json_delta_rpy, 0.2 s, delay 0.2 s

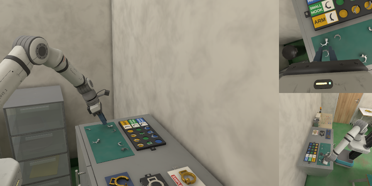R 496 524 37, 41 0 -91, -3 -100 -1, 22. Base. Camera 449 -590 599, 20 92 -34, 98 -20 2

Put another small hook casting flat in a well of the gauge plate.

{"arm": {"position": {"x": 38.7, "y": -15.5, "z": 2.0}, "rotation": {"roll": 0.4, "pitch": -0.3, "yaw": 3.1}, "grip": 0.18}}
